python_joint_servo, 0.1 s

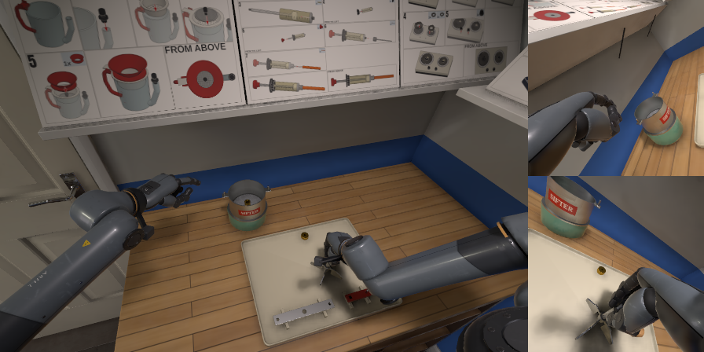R joints 44 89 -102 121 -2 -48 124, 448 -343 78, 0 2 -100, 92 -39 -1, 6, tips 17 35 123, 25 58 125, 6 56 125, -13 40 67. L joints 34 42 -44 104 44 -34 10, 655 29 248, 31 -31 -90, -63 65 -43, 0, tips 35 -77 94, 29 -110 121, 6 -40 65, -13 -37 60. Torso joints 837. Base. Camera 148 -28 741, 71 -25 -66, -33 -94 0
right.servo_j([0.772, 1.550, -1.781, 2.118, -0.041, -0.839, 2.167])
right.gripper.move(0.006)
right.move_thumb(0.017, 0.035, 0.123)
right.move_index(0.025, 0.058, 0.125)
right.move_middle(0.006, 0.056, 0.125)
right.move_ring(-0.013, 0.040, 0.067)
left.servo_j([0.594, 0.726, -0.762, 1.811, 0.763, -0.599, 0.177])
left.gripper.move(0.000)
left.move_thumb(0.035, -0.077, 0.094)
left.move_index(0.029, -0.110, 0.121)
left.move_middle(0.006, -0.040, 0.065)
left.move_ring(-0.013, -0.037, 0.060)
torso.move(0.837)
base.move(0.000, 0.000, 0.000)

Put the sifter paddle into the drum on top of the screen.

right.gripper.move(0.000)
right.move_thumb(0.017, 0.037, 0.123)
right.move_index(0.024, 0.055, 0.125)
right.move_middle(0.006, 0.052, 0.125)
right.move_ring(-0.013, 0.041, 0.067)
left.servo_j([0.595, 0.725, -0.762, 1.810, 0.763, -0.598, 0.177])
left.move_index(0.030, -0.110, 0.121)
